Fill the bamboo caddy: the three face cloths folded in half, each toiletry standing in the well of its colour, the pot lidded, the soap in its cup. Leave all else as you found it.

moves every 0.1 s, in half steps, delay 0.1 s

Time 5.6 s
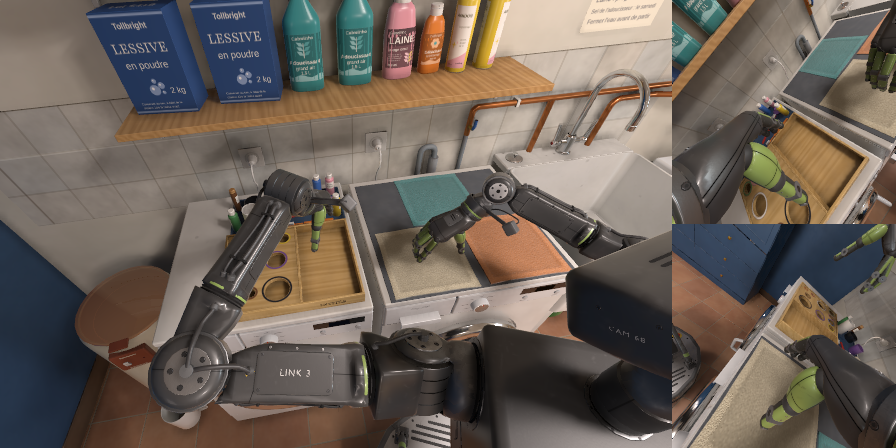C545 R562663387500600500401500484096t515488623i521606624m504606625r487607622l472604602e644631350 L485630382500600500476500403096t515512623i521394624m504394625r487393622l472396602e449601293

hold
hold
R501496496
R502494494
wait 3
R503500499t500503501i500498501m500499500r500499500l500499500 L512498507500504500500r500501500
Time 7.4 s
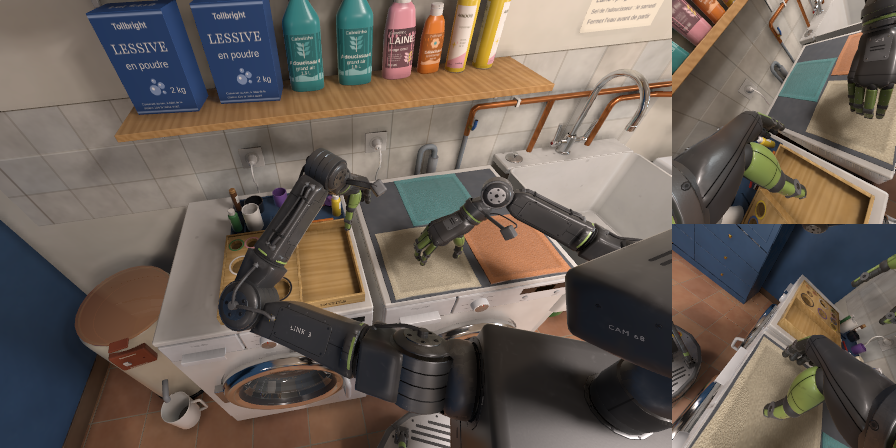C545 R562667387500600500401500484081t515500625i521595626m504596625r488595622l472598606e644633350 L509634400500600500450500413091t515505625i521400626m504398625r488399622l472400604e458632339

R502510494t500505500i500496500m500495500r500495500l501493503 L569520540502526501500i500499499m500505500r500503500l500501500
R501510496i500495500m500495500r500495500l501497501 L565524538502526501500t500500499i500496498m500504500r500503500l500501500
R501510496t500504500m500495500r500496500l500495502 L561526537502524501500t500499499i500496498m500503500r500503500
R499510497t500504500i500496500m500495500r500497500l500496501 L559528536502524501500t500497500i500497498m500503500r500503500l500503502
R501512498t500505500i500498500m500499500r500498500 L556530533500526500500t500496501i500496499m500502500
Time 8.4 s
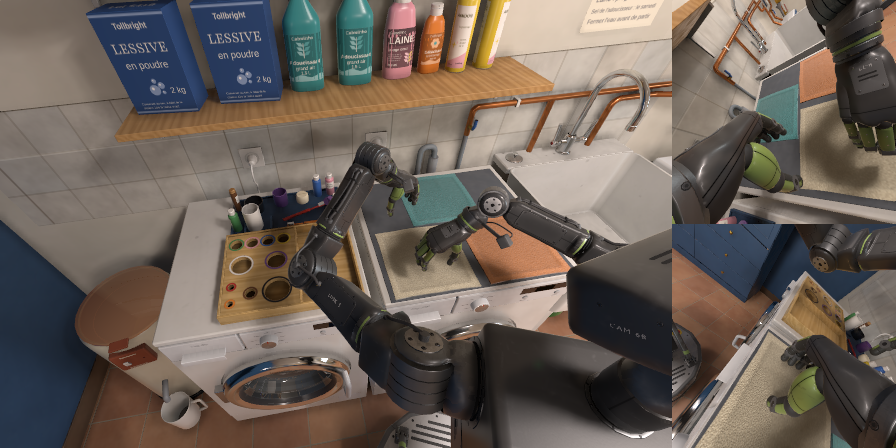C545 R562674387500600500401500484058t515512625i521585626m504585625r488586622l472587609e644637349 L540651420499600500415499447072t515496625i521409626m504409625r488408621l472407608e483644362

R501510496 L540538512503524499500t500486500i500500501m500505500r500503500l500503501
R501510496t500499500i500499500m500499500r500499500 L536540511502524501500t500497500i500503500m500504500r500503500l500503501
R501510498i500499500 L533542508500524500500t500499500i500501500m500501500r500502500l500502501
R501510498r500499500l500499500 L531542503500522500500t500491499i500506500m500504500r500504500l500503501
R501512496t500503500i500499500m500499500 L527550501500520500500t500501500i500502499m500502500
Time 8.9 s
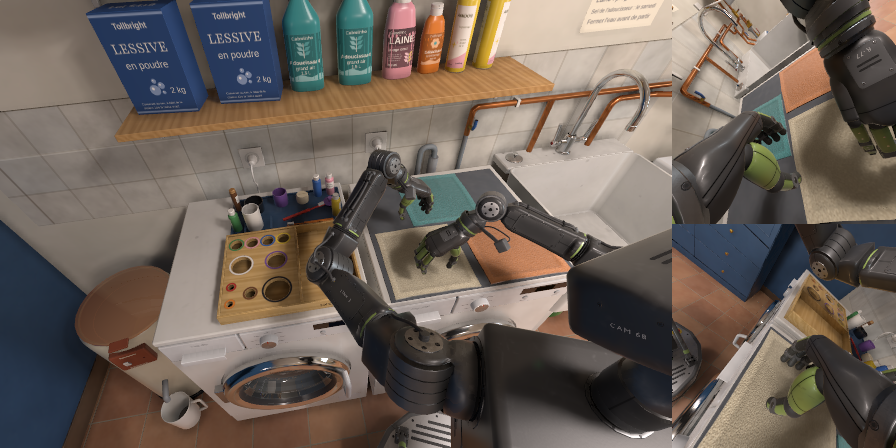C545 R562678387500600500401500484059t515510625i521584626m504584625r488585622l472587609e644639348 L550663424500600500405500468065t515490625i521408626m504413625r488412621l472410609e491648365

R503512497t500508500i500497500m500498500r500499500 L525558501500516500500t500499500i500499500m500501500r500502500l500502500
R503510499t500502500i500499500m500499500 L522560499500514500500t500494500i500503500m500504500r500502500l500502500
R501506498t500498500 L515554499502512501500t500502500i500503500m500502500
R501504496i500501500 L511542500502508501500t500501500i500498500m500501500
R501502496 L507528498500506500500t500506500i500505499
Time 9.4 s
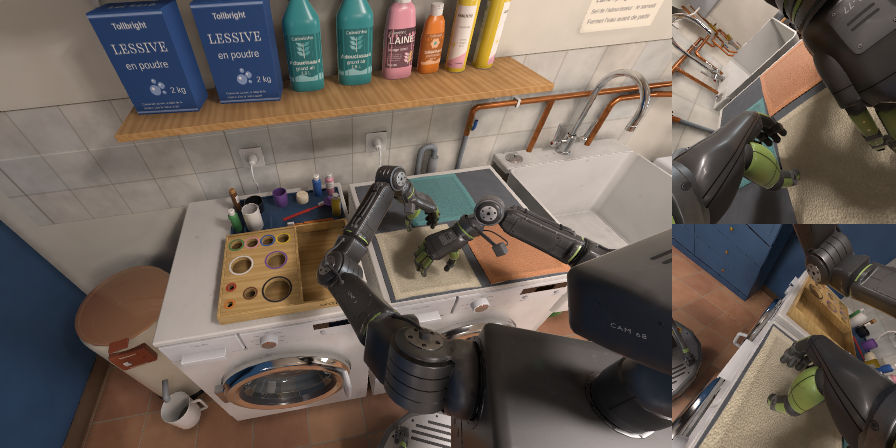C545 R562681387500600500401500484055t515512625i521582626m504583625r488584622l472586609e644641348 L555678425500600500402500482055t515485625i521413626m504418625r488416621l472414610e495654364

L505516498
R501500498 L503506497
hold
hold
hold
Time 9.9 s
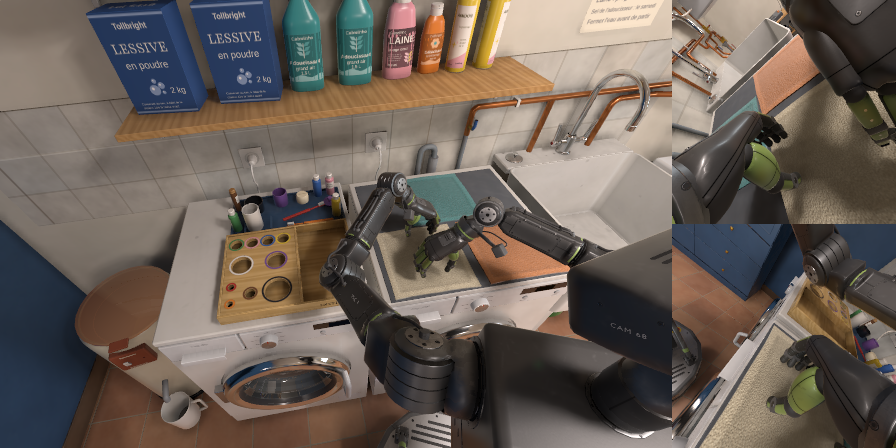C545 R562682387500600500401500484057t515511625i521583626m504583625r488584622l472586609e644641348 L556682425500600500401500484057t515489625i521417625m504417625r488416621l472414610e496655364

hold
hold
L503494497
L503492497
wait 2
L501498496
hold
R503502497 L501502496
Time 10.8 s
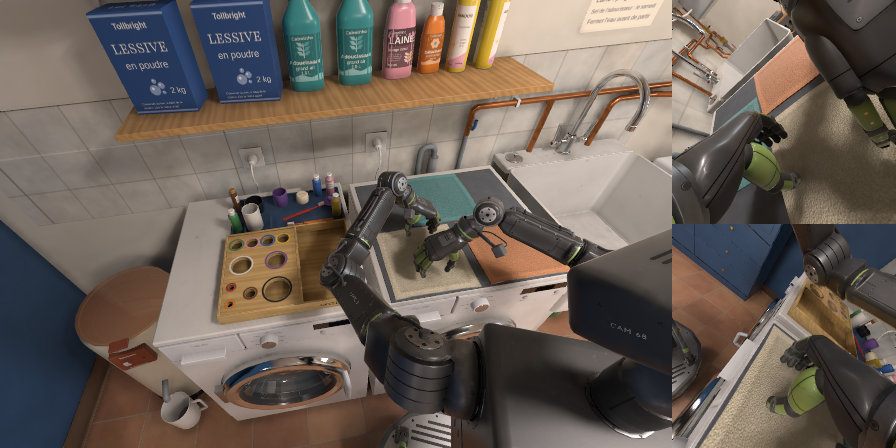C545 R562682387500600500401500484057t515511625i521583626m504583625r488584622l472586609e644641348 L556681425500600500401500484057t515489625i521417625m504417625r488416621l472414610e496655364

R503506497 L499504497
R503508497 L499508497
R503510497 L499508497
R503512497 L499510497
R501512496 L497510497
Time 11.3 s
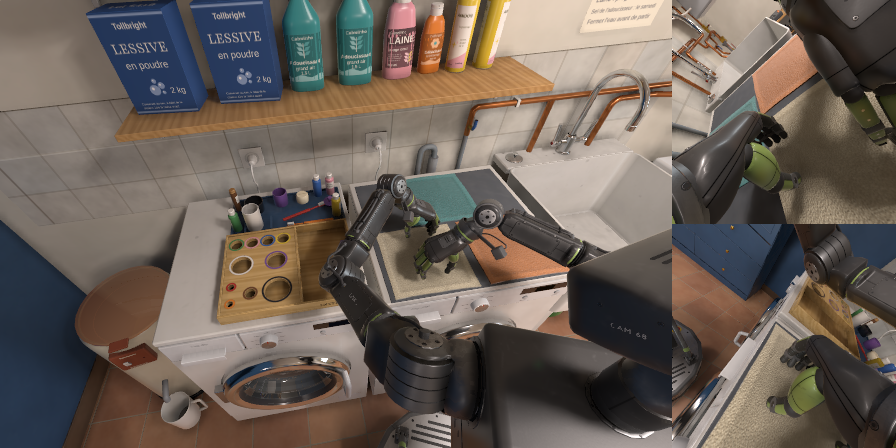C545 R563684386500600500401500484057t515511625i521583626m504583625r488584622l472586609e644643347 L556684425500600500401500484057t515489625i521417625m504417625r488416621l472414610e496656363

R503510497 L498510495
R503510497 L499508496
R503508497 L499508497
R501506496 L499506497
R501504498
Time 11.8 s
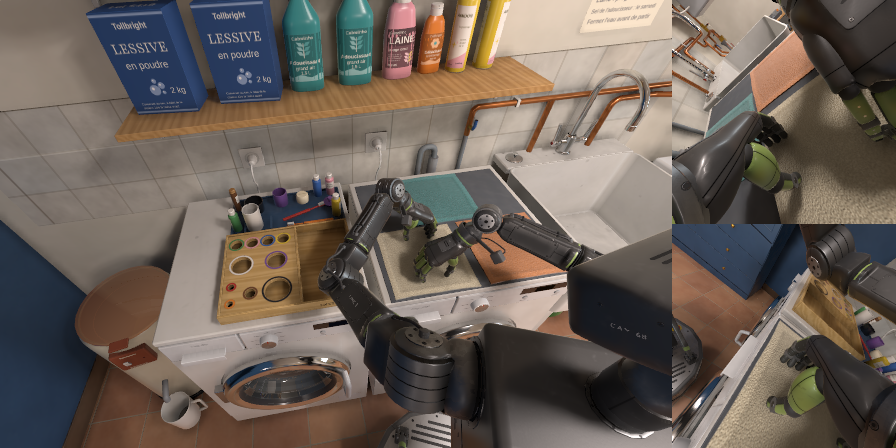C545 R563687386500600500401500484057t515511625i521583626m504583625r488584622l472586609e645644347 L555687425500600500401500484057t515489625i521417625m504417625r488416621l472414610e495657362

R501500498
Lm500501500
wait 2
Rt499500499 L501500498
R501500496 L501502498
R501502496 L503504497
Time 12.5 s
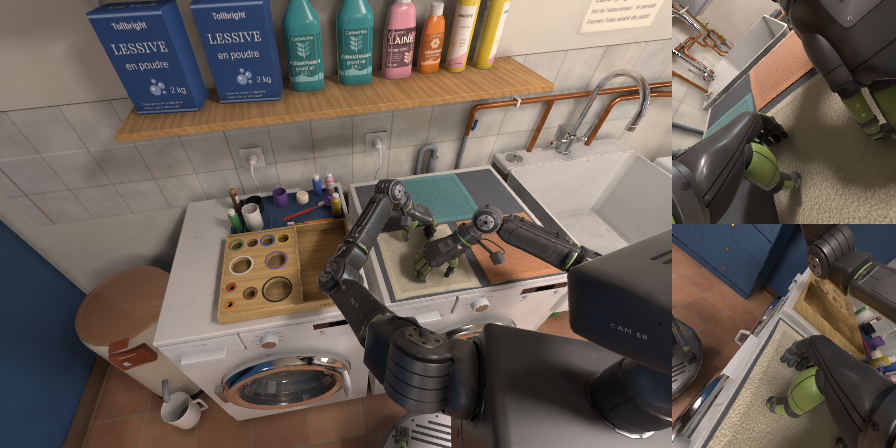C545 R563688386500600500401500484057t515510624i521583626m504583625r488584622l472586609e644645347 L555687425500600500401500484057t515489625i521417625m504417625r488416621l472414610e495657362

R501502498 L501504496
R501502498
Rm500501500 L501504498500500500500m499500500
Rt500501501 Lt500500499
Ri501501500 Li501499500
Rt500502500r500495500l500495500 Li500500501r500504500l500504500
Rt500508500i500497500m500498500r500493500l500494500 L501502498t500492500i500504500m500502500r500507500l500507500
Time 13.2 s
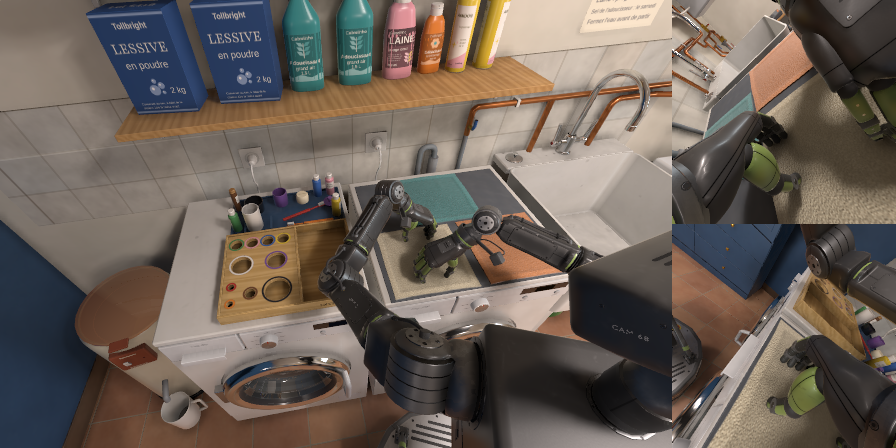C545 R563688386500600500401500484057t515510625i521583626m504583625r488583622l472585609e644645347 L555688425500600500401500484058t515490624i521418625m504417625r488417621l472415610e495658362

Rt501515499i500493500m500497500l500495500 Lt501485499i500508500m500504500
Rt501520497i500490499m500495499 Lt501482499i500510499m500505500
Rt501521496i500488498m500493499r500498500l500498500 Lt501482498i500511499m500507500r500503500l500503500
Rt501514497m500492499r500495500l500495500 Lt500488498i500509499m500508499r500505500l500505500
Rt500505500i500494500m500494500r500494500l500494500 Lt500495499r500506500l500505500
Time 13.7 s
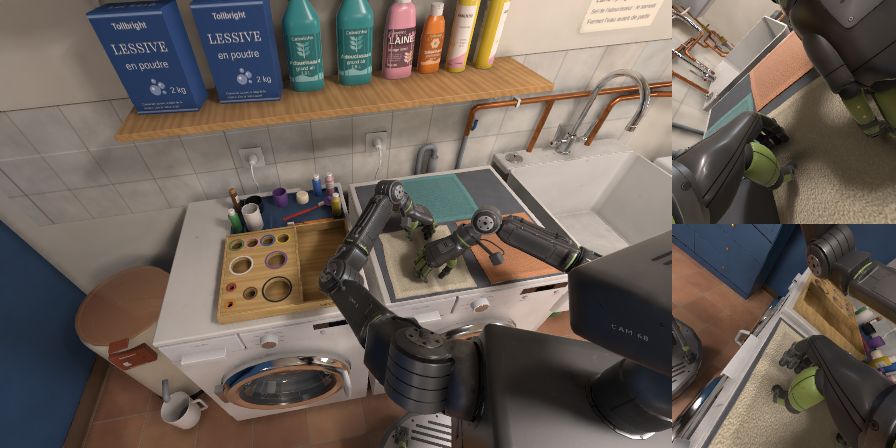C545 R563689386500600500401500484027t516532621i521572624m504577624r488576622l472578609e644645347 L555688425501600500401501484030t516470622i521428625m504422625r488425622l472424610e495658362

Rt500497501i500499500m500497500r500497500l500497500 Lt500503501i500502500m500504500r500503500l500502500
Rt499489503i500503501m500500501r500502500l500502500 Lt499509502i500497501m500500501r500498500l500498500
Rt499485503i500505501m500501501r500505500l500504500 Lt499513502i500495501m500499501r500495500l500495500
Rt499486502i500506501l500504500 Lt499512502m500498501
Rt500488501i500506501m500501500 Lt500510501i500495500
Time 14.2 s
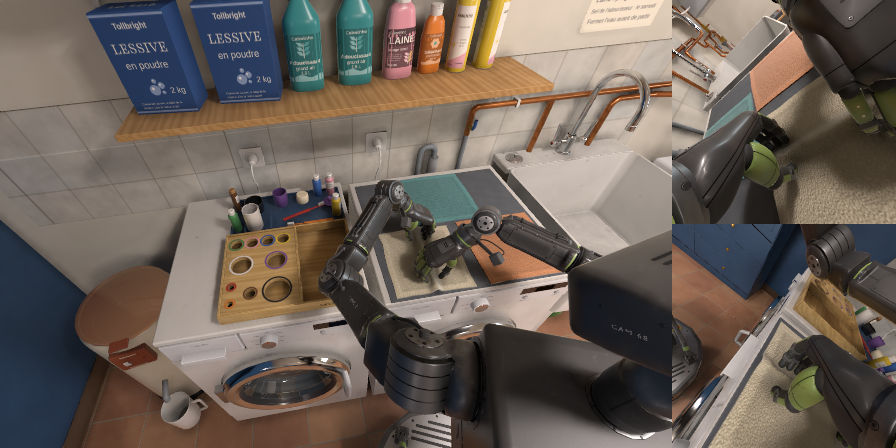C545 R563688386500600500401500484037t515523624i521574625m504576625r488576622l472578609e644645347 L555688425501600500401501484038t515479624i521427625m504424625r488424622l472422610e495658362

Rt500490500m500501500 Lt500508500i500495500
Rt500491500i500504500
Rt500498500i500501500r500495500l500496500 Lt500501500i500499500m500499500r500504500l500504500
Rt500507500i500497500m500499500r500493500l500494500 Lt500491500i500503500m500501500r500506500l500506500
Rt501515498i500493499m500497499 Lt501483498i500507499m500503499
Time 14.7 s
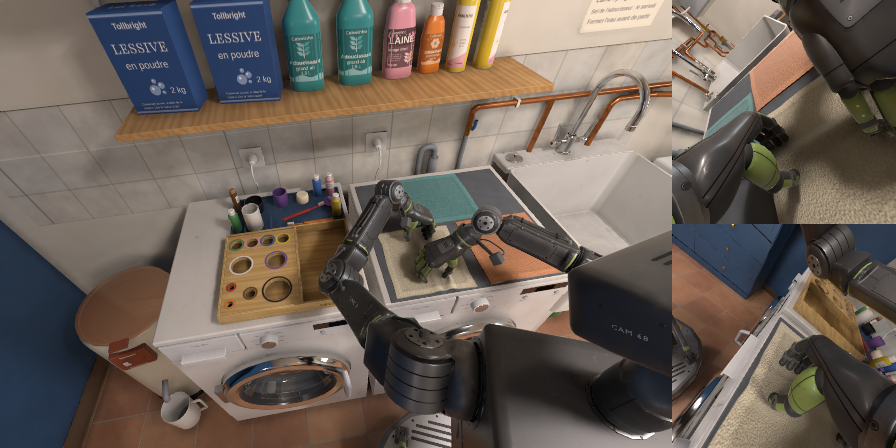C545 R563689386500600500401500484044t515517624i521576625m504576625r488573622l472575609e644645347 L555688425500600500401501484044t515483624i521424625m504424625r488427622l472425610e495658362

Rt501522496i500490498m500495499 Lt502476495i500511498m500505499
Rt502524494i500488498m500494499 Lt502478494i500512498m500507499r500502500l500502500
Ri500491498m500494499r500498500l500497500 Lt501487497r500503500l500503500
Rt501507498i500493499m500495499r500497500l500496500 Lt500497500m500505500r500504500l500504500
Rt500499501i500496500m500496500r500496500l500495500 Lt499502502i500503500m500504500r500504500l501504500
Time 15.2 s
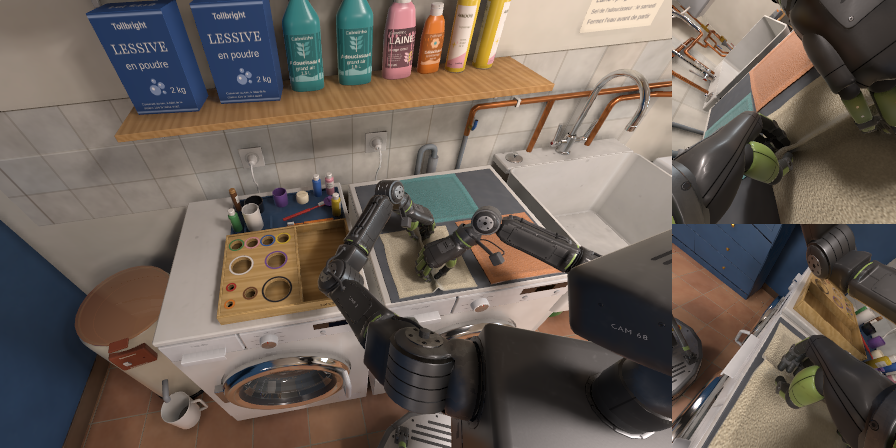C545 R563689386500600500401500484009t517543619i521564623m504570624r488569622l472571609e644645347 L555688425501600500401501484013t517460620i521435624m504430624r488432621l472430610e495658362

Rt499497502m500497500r500496500l500496500 Lm500504500r500504500l501504500
Rm500497501r500496500l500496500 Lt499501501l500504500
Rt500500501i500497500m500497500 Lt500498500i500503500m500504500r500503500
Rt500504500i500496499m500496500r500497500l500497500 Lt500495498i500505499m500505499l500503500
Rt500507498i500494498m500495499 Lt501492497i500507498m500506499r500502500
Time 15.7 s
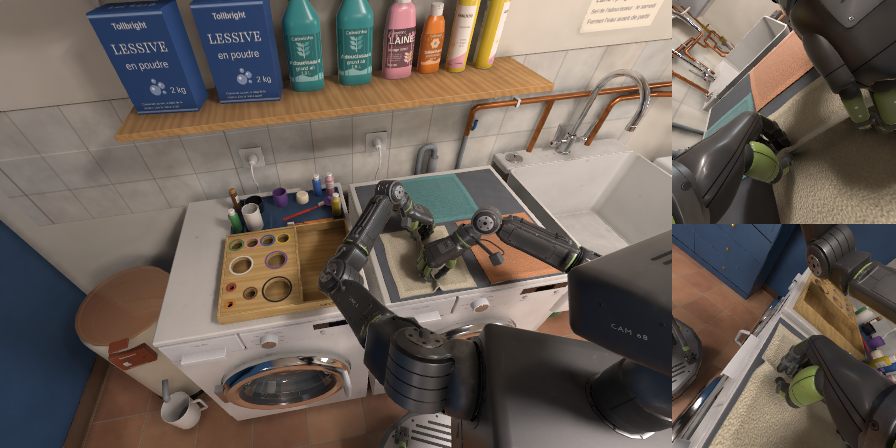C545 R563689386500600500401500484008t516541621i521562624m504566624r488563622l472565609e644645347 L555688425501600500401501484012t516462622i521436624m504433625r488437622l472435610e495658362

Rt501509497i500492498m500495499r500497500l501497500 Lt501487495i500510498m500507499r500502500
Rt501511496i499491498m500494499 Lt501485494i500510497m500506499l500501500
Rt502513494i499490497m500494498r500498500l500498500 Lt502480491i499513496m501508498r500502500l500501500
Rt502517492i499487496m500493498r500498500l500498500 Lt502479489i499514495m501509497r500502500l500503500
Rt503519491i499486495m500493498r500497500l500498500 Lt502478489m501509497r500503500
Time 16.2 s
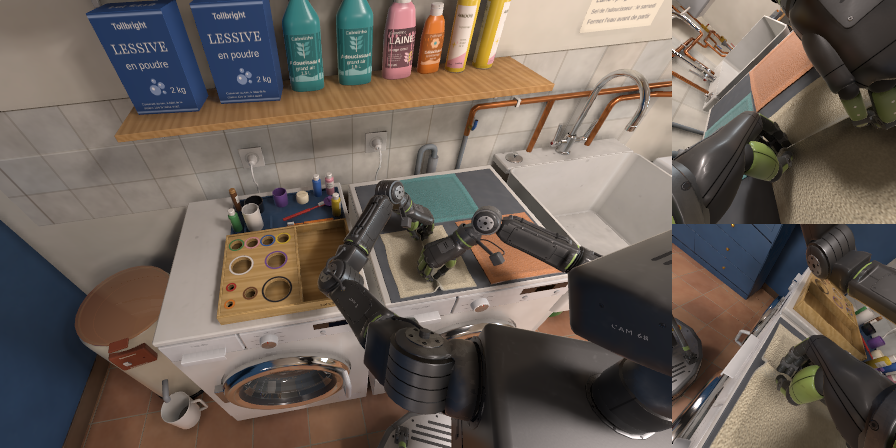C545 R563689386500600500401500484001t516544620i521560624m504561624r488560622l472562609e644645347 L555688425501600500401501484003t517457621i521440624m504437624r488440622l472437610e495658362

Rt503520490i499485495l500498500 Lt502478488i499515494m500509497l500503500
Rt503522489i500483494m501492498l500498500 Lt502477488i499516494
Rt504523488m501492497r500498500l500498500 Lm500509497r500502500
Rt504524487i500482493m501491497l500498500 Lt503477488i500517494
Rr500497500l500498500 Lm500510497l500501500
Rt503525487i498481493
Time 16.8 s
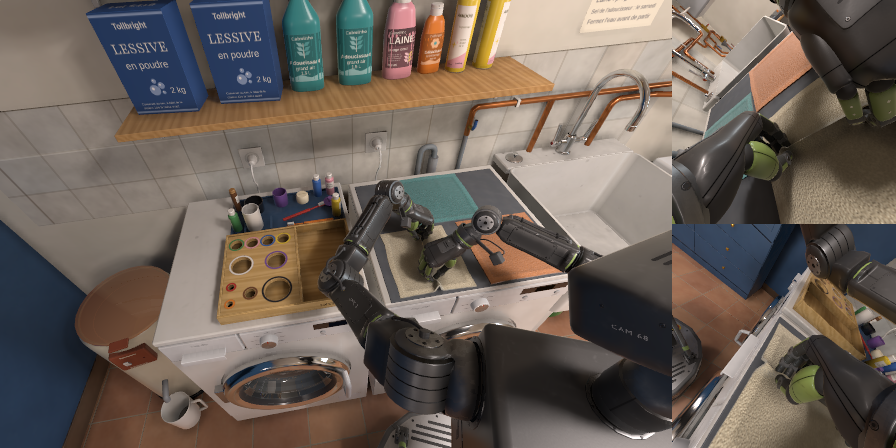C545 R563689386500600500401500484001t517544621i523559625m504560625r488556622l472557609e644645347 L555688425501600500401501484002t517456621i521440624m504439624r488443622l472441610e495658362

Lt502476487i499518493r500501500l500502500
Rm500491496l500499500
Rt503526486i497480492m500490496r500498500l500498500 Lt502475487m501510496r500501500
hold
Lr500501500
Li498518493l500501500
Rt504527485
R503500499
R503494499 L501494498t502474486r500501500
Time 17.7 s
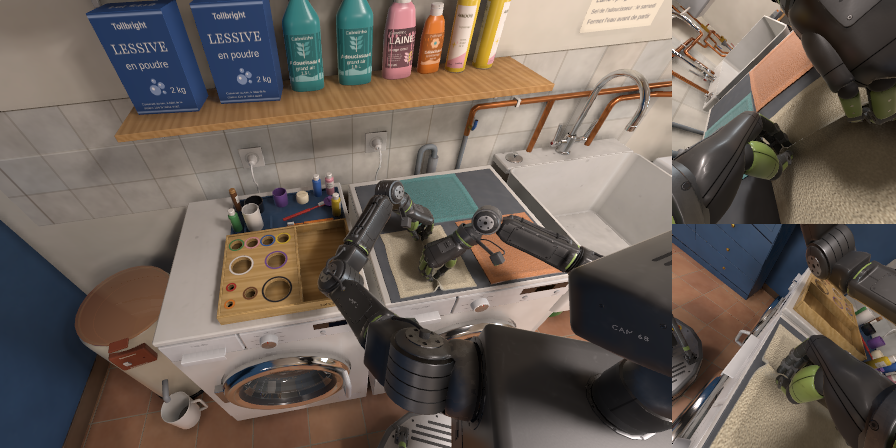C545 R563688386500600500401500484000t515544622i519560625m504559625r488555622l472555609e644645347 L555688424501600500401501484001t517456621i521441625m504440624r488445622l472443610e495658362

R503486499 L501486498i499519492
R501474498i501479491e502482505 L500474500
R499464496r500499499 L501462498m501510496
R501458496 L501456496l500501500
R501456496m501491496 L501456498
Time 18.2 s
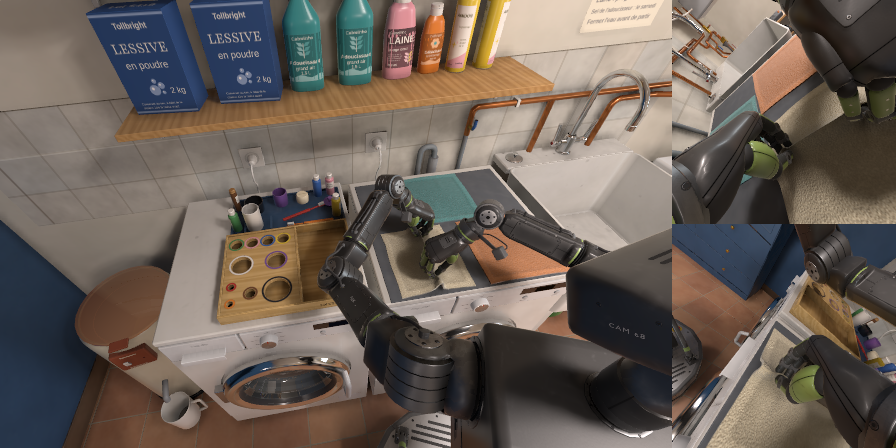C545 R563683386500600500401500484000t517544622i522559626m504558625r488554622l472555609e645642348 L555682425500600500401500484000t518456622i523441625m504441624r488445622l472443610e495656363

R501456496 L501456498r500501500
R501458496 L503458499
R501458498 L503456499
R501456498 L501456498
R501458496 L501456498
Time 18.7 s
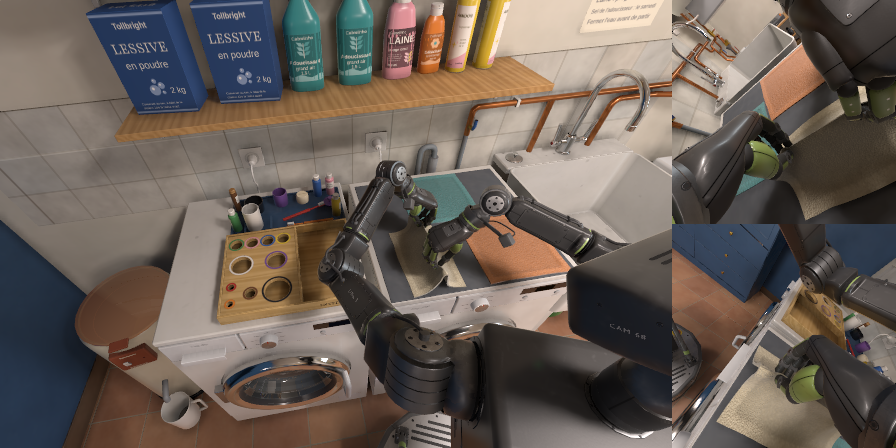C545 R563671386500600500401500484000t517544622i523559626m505558625r488554622l472555609e645636349 L555671425500600500401500484000t518456622i523441625m505441625r488446622l472444610e495651366

R501458496 L501456498
R501458496 L501456498
R501458498e497472503 L503458499
R501458496 L503458499
R503458497 L501456498
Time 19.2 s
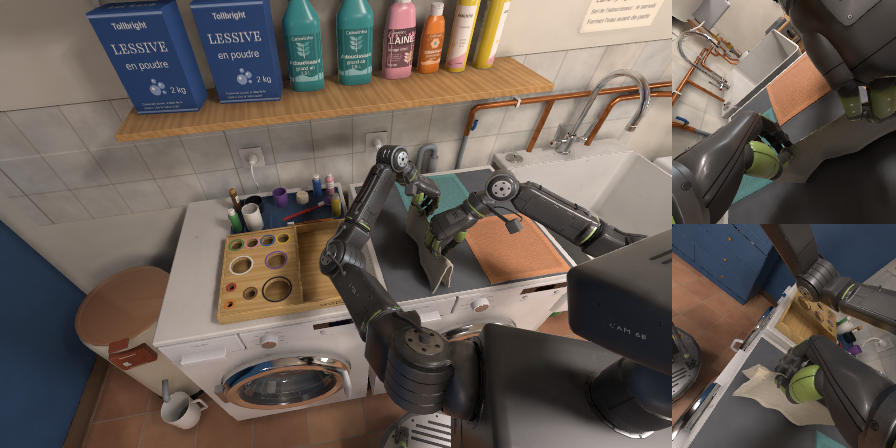C545 R563660386500600500401500484000t517544622i523559626m505558625r488554622l472555609e644630350 L555659425500600500401500484000t518456622i523441625m505441625r488446622l472444610e496646368

R501460496 L501458498
R501460496e494466504 L503460499
R501470496e499466502 L501470498e504480508
R503480497e500476500 L501480498e499482504
R501488498 L501486498
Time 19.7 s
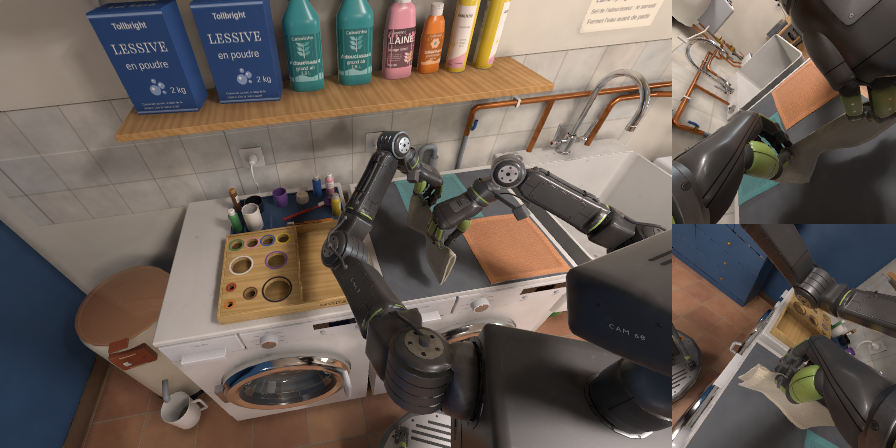C545 R563650386500600500401500484000t517544622i523559626m505558625r488554622l472555609e644621350 L555650425500600500401500484000t518456622i523441625m505441625r488446622l472444610e498639371

hold
R501498496
hold
hold
hold
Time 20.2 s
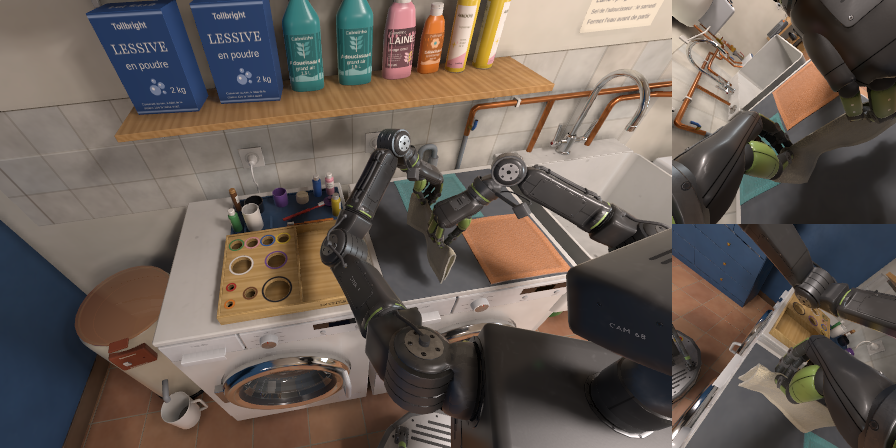C545 R563650386500600500401500484000t517544622i523559626m505558625r488554622l472555609e644621350 L555649425500600500401500484000t518456622i523441625m505441625r488446622l472444610e498639371

hold
hold
hold
hold
hold
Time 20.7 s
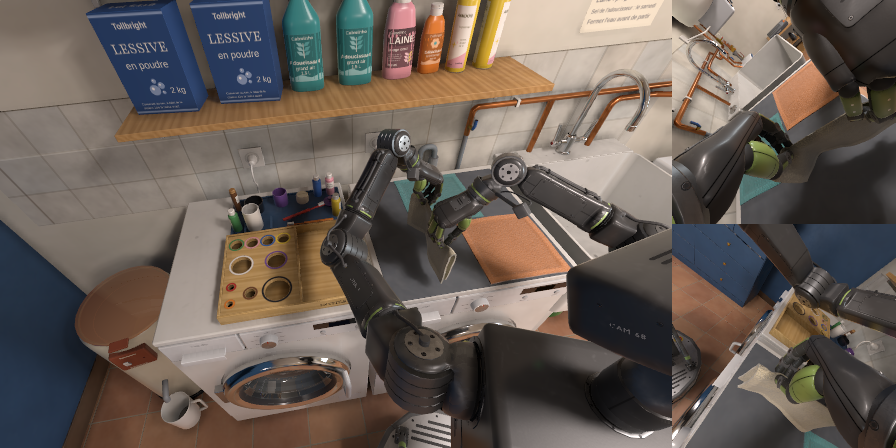C545 R563650386500600500401500484000t517544622i523559626m505558625r488554622l472555609e644621351 L555649425500600500401500484000t518456622i523441625m505441625r488446622l472444610e498639371

hold
hold
hold
hold
hold
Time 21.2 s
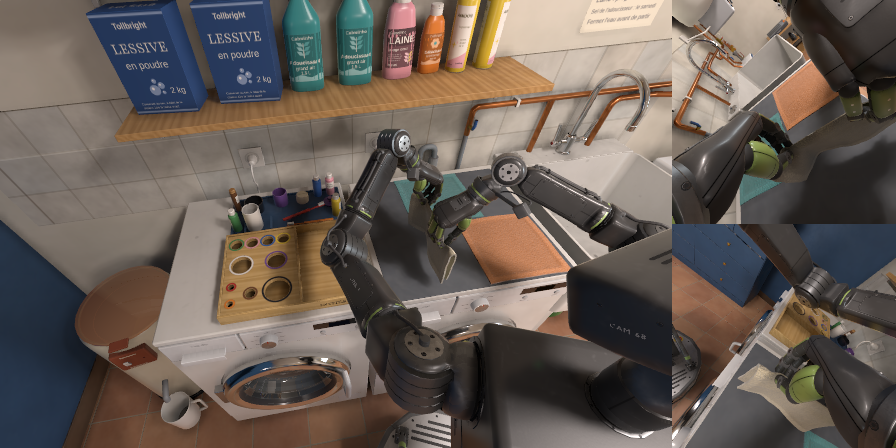C545 R563650386500600500401500484000t517544622i523559626m505558625r488554622l472555609e644621351 L555649425500600500401500484000t518456622i523441625m505441625r488446622l472444610e498639371

hold
hold
hold
hold
hold
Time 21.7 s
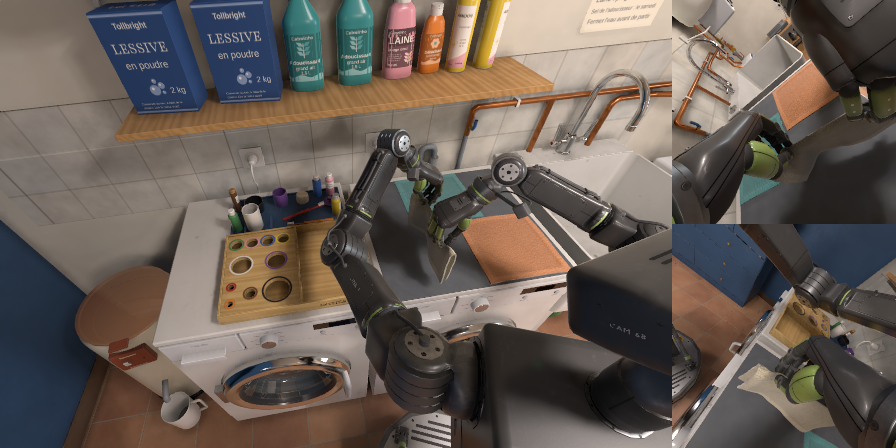C545 R563650386500600500401500484000t517544622i523559626m505558625r488554622l472555609e644621351 L555649425500600500401500484000t518456622i523441625m505441625r488446622l472444610e498639371

B500506500
B500517500
B500529500
B500539500
B499547500
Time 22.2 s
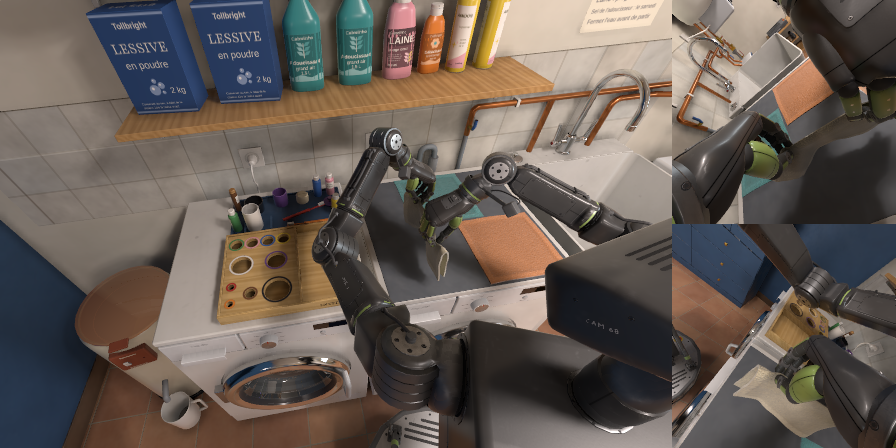C545 R552650389499600500401499484000t517544622i523559626m505558625r488554622l472555609e633621353 L544649427500600500401500484000t518456622i523441625m505441625r488446622l472444610e486639373

B499551501
B499551501
B500549500
B500543500
B500536500
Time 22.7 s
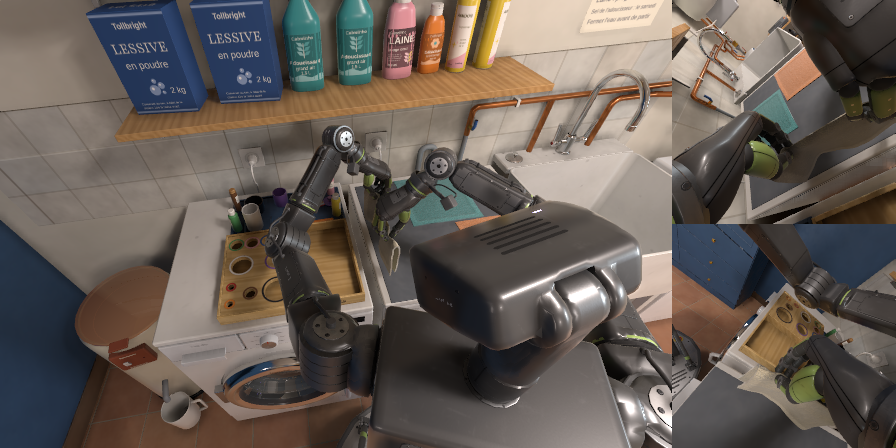C545 R524650395500600500401500484000t517544622i523559626m505558625r488554622l472555609e607621359 L516649434501600500401501484000t518456622i523441625m505441625r488446622l472444610e460639379

B500526500
L506496496 B500515500
hold
hold
hold
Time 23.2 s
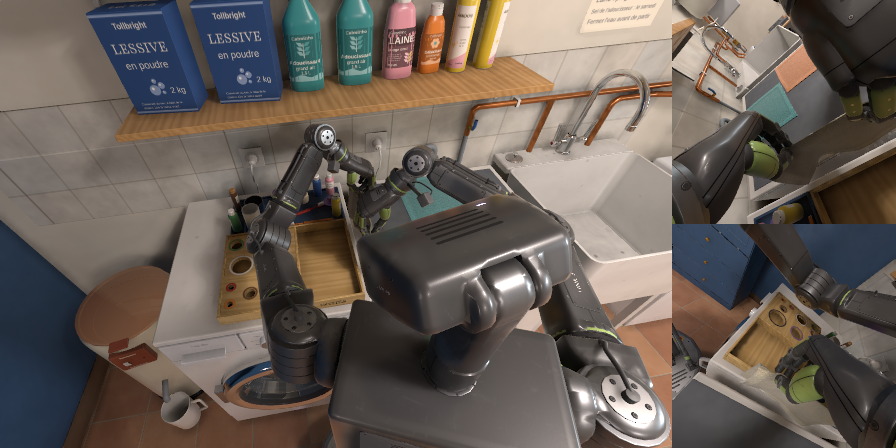C545 R518650397500600500401500484000t517544622i523559626m505558625r488554622l472555609e600621361 L510649435500600500401500484000t518456622i523441625m505441625r488446622l472444610e453639381

hold
hold
hold
hold
hold
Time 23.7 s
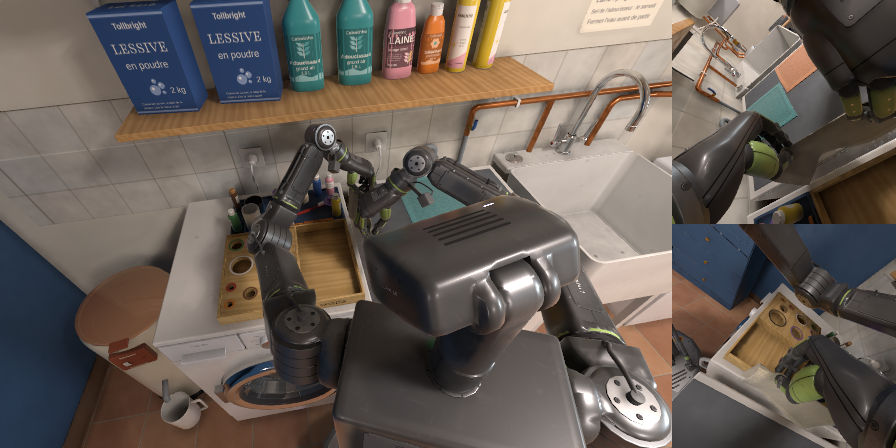C545 R517650397500600500401500484000t517544622i523559626m505558625r488554622l472555609e599621361 L509650435501600500401501484000t518456622i523441625m505441625r488446622l472444610e453639381

hold
hold
hold
hold
hold
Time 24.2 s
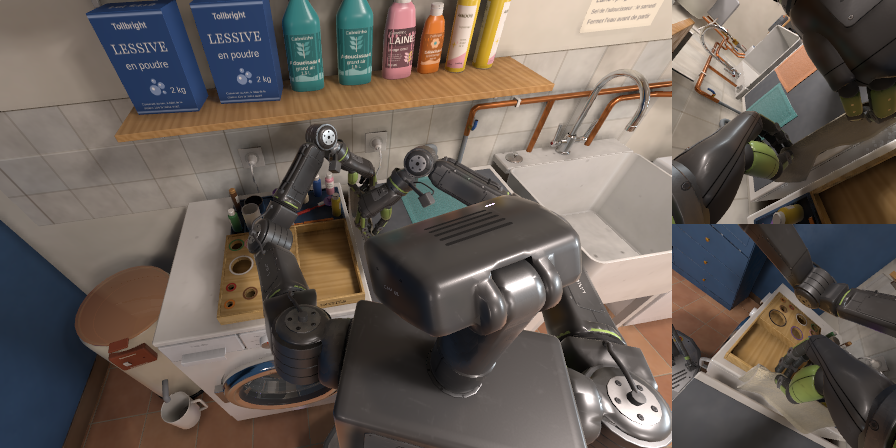C545 R518650397500600500401500484000t517544622i523559626m505558625r488554622l472555609e599621361 L510649435500600500401500484000t518456622i523441625m505441625r488446622l472444610e453639381

hold
hold
R499500491 L498500493
R497502486 L494502487
R494504481 L490502481
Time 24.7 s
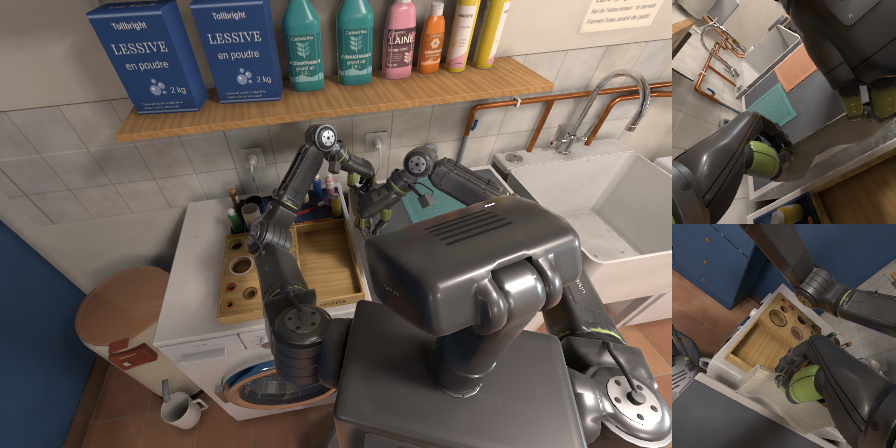C545 R517651396500600500401500484000t517544622i523559626m505558625r488554622l472555609e600621361 L509650434500600500401500484000t518456622i523441625m505441625r488446622l472444610e451640380

R491508473 L485504476
R487510470 L482508472
R485512471 L479510471
R482514474 L477512475
R480516480 L475512480
